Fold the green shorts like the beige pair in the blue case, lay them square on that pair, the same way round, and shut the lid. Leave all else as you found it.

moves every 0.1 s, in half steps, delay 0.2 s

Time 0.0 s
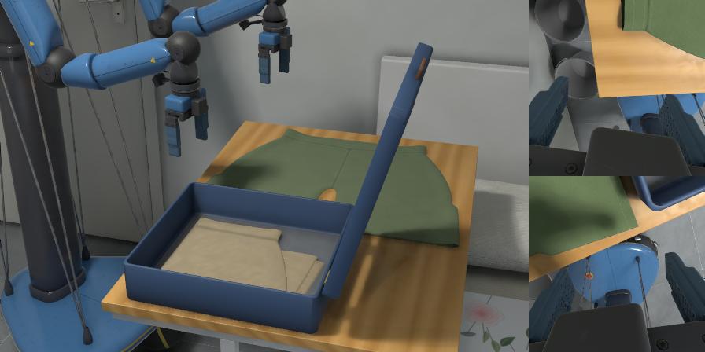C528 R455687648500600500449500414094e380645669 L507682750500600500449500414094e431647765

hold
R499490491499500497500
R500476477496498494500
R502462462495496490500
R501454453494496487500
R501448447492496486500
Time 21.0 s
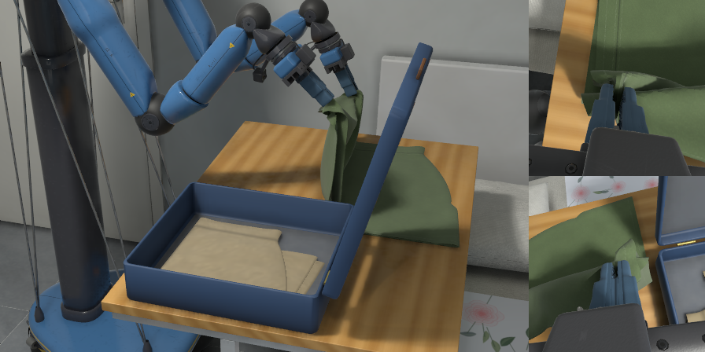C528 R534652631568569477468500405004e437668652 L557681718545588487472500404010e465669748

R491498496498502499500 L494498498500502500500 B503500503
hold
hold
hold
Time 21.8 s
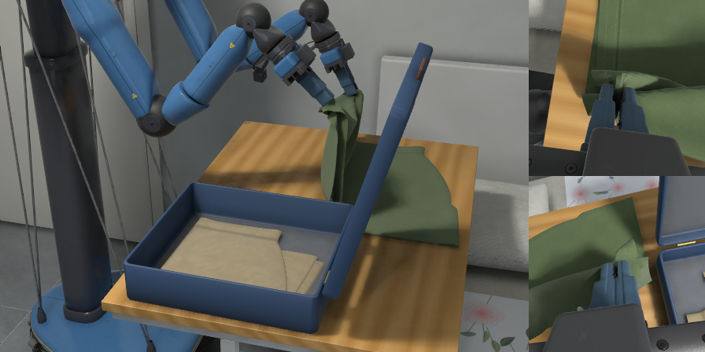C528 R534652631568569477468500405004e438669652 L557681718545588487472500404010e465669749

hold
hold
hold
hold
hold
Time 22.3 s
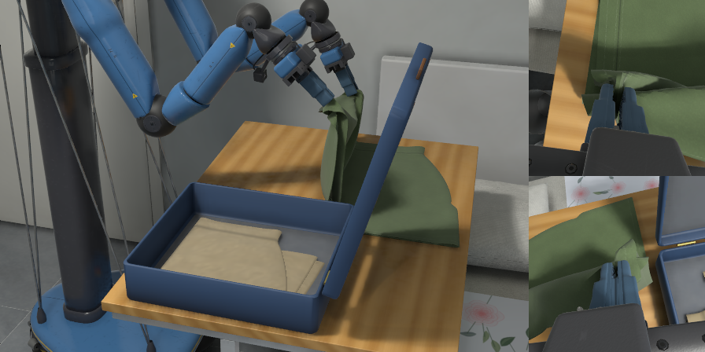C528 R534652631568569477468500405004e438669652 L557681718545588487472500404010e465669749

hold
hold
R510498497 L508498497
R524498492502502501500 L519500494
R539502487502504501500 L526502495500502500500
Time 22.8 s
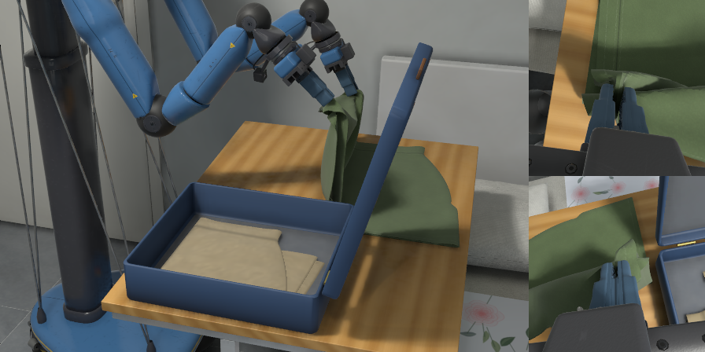C528 R534652631568569477468500405004e438669652 L558681718545588487472500404010e465669749

R548506482500504500500 L530502494
R553508478498504499500 L534502496
R557510474498506499500 L537504497
R557514474500508500500 L537506497
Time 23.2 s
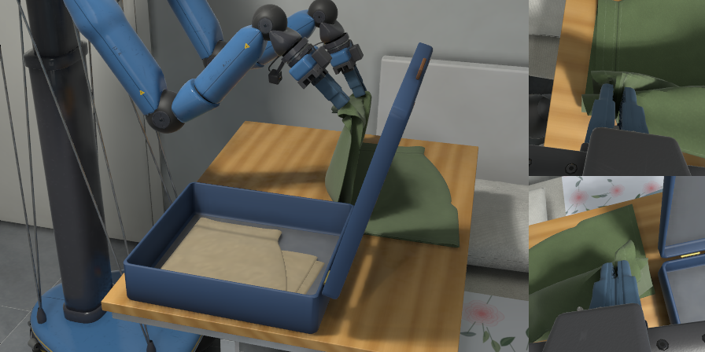C528 R543653628567570476466500406004e444666651 L564682717544589486471500404010e469667747

R555516474501510498500 L535506498
R553520473501510498500 L535510498
R552522475500508500500 L535512498
R552526477498506499500 L533514498501500498500
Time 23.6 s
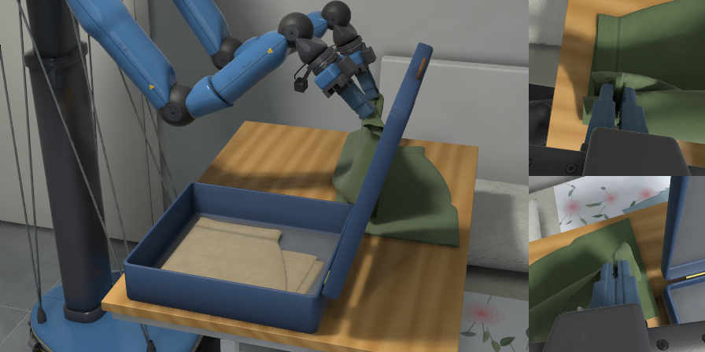C528 R556657622566570472460500408004e451661649 L572684716545589486471500404010e475664746

R552528477499506497500 L531514497
R549532478 L529516496
R546534481 L527518495
R542536484498502499500 L524520494
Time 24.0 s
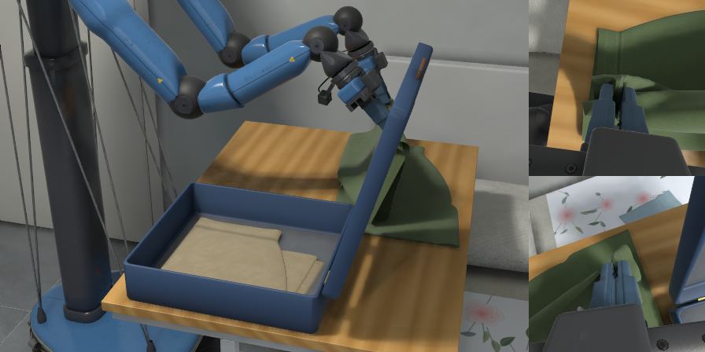C528 R568664617565570469456500410004e457656648 L579687715545588486471500404010e480660745

R537534486 L521518495
R530528490 L516516497
R521520491 L511512498
R509510493 L506506500
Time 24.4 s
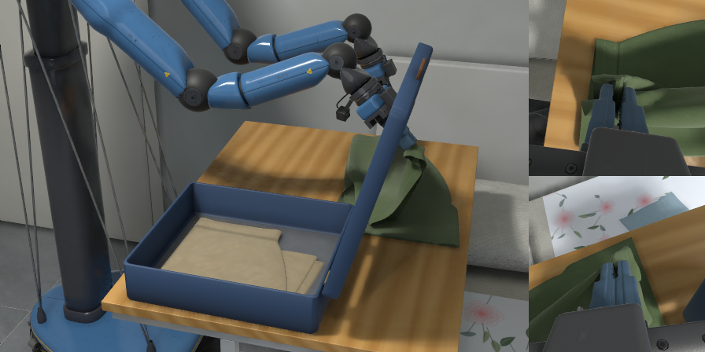C528 R577672614564570468455500411004e462651647 L585691713545588486471500404010e484657744

L499502502
hold
hold
hold
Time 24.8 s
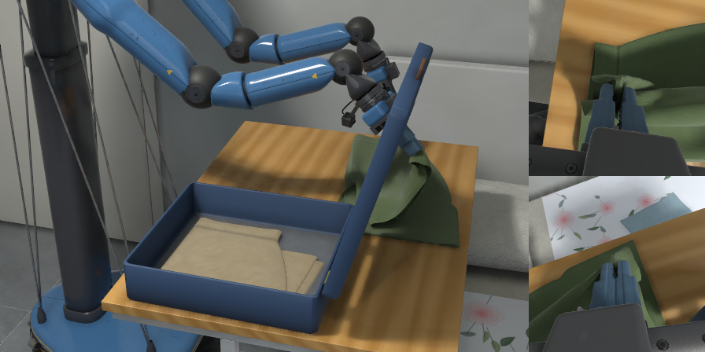C528 R579674613564570468455500410004e464649646 L586693713545588486471500404010e485656744

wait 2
R479472505 L487490506
R457444512 L475478510
R445430515 L468472511
R439428515 L466470511
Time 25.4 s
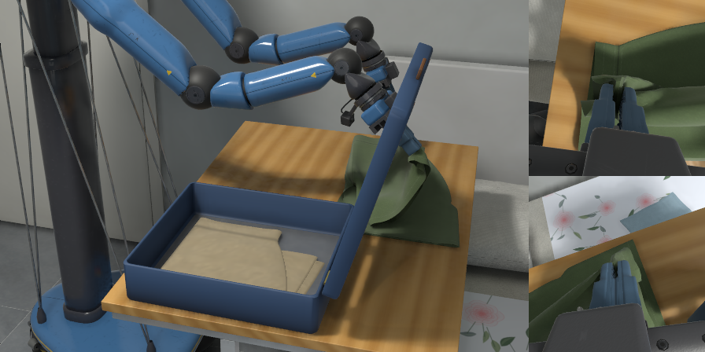C528 R578672614564570468455500410004e463650646 L585692713545588486471500404010e484657744

R438430517 L463470512
R438434517 L463472512
R436442516 L463476512
R436450516 L463478512
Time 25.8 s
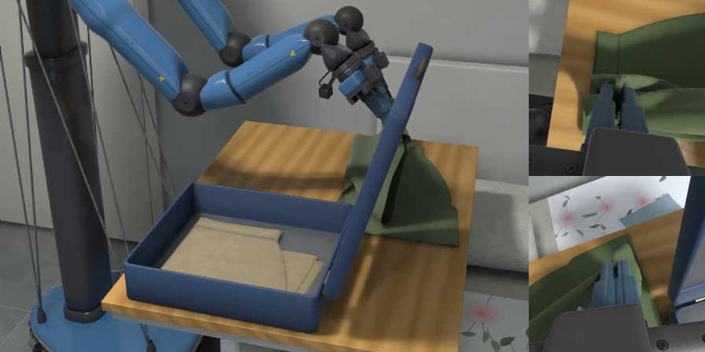C528 R565657618565569468456500410004e458655648 L578685715546588486471500404010e480660745

R438462517 L462484511
R439474515 L463488512
R441488514 L463494512
R446498514 L465496513
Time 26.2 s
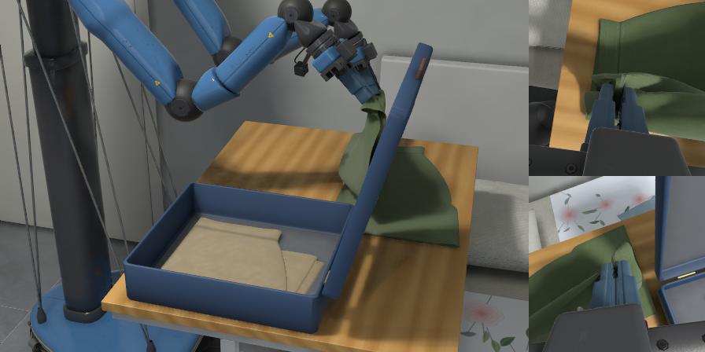C528 R552647622565569468456500410004e454659650 L571681717545588486471500404010e475664747

R451506511 L468500511
R453508510 L470500510
R457510512 L473500509
R460512510 L475500510
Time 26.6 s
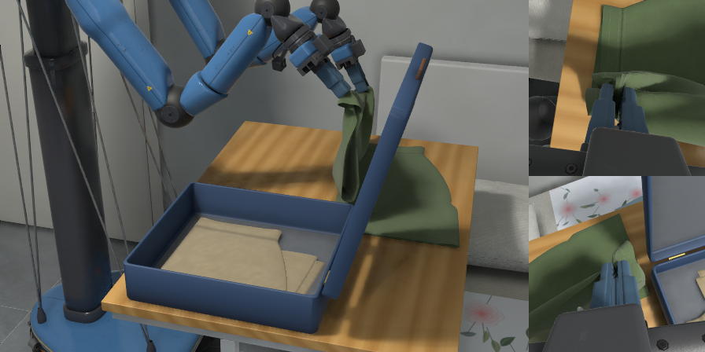C528 R540646625565569468456500410004e448663651 L564679719545588486471500404010e470667748

R464516510 L477504509
R469520508 L483508506
R474524507 L485510505
R478522507 L488510504
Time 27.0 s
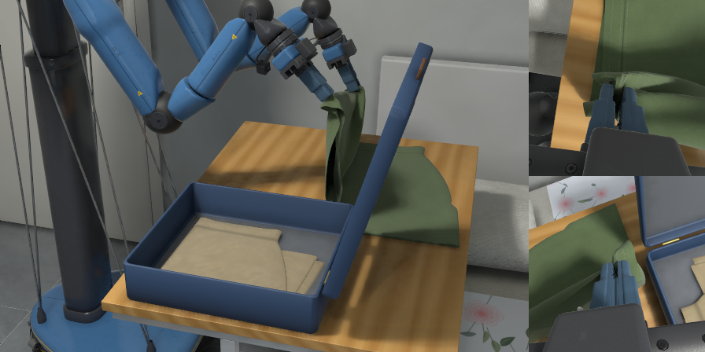C528 R532649628565569468455500411004e441668653 L559680721545588486471500404010e466669749

R488512504 L493506502
R496502500
hold
hold
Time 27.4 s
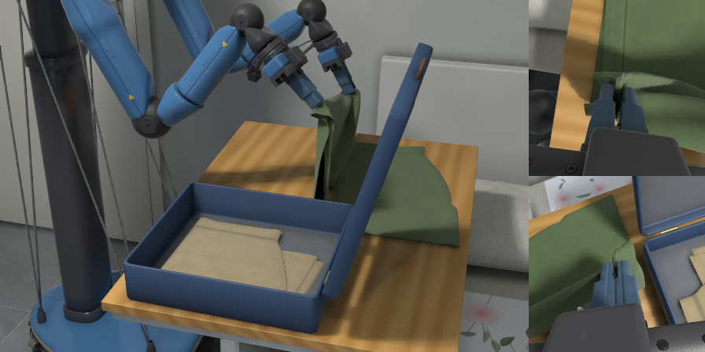C528 R528653629565569468455500411004e435670654 L556682722545588487471500404010e464670750

hold
hold
hold
hold
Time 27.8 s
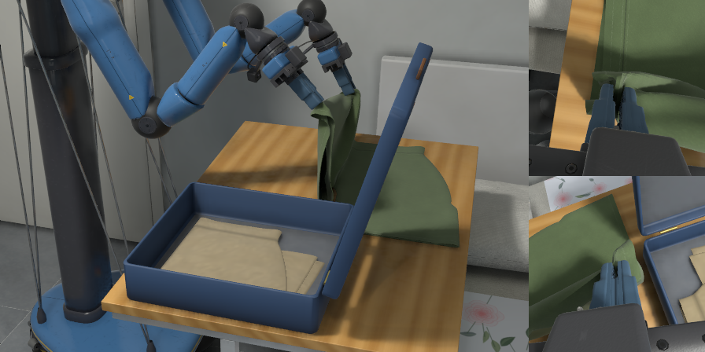C528 R528654629564569468455500411004e435670654 L556682722545588487471500404010e464670750

hold
hold
hold
hold
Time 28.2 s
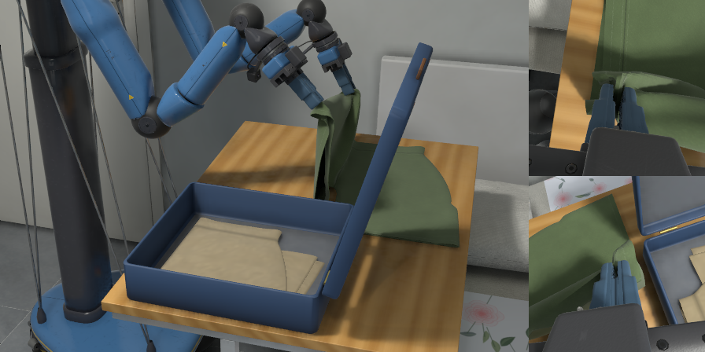C528 R528653629564569468455500411004e435670654 L556682722545588487471500404010e464670750

hold
hold
hold
hold
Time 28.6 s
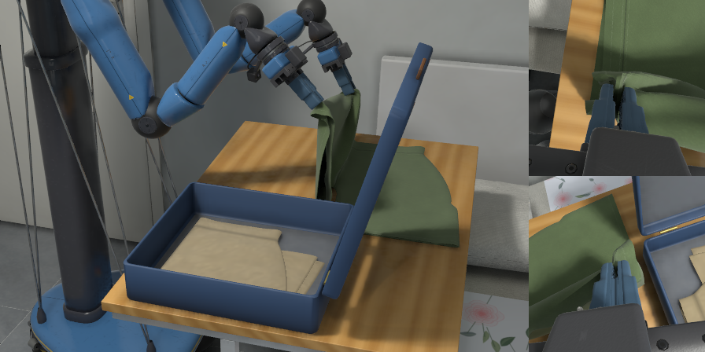C528 R528653629564569468455500411004e435670654 L556682722545588487471500404010e464670750

hold
R510510495 L506504500
R521522491 L511510498
R526526488 L517516496
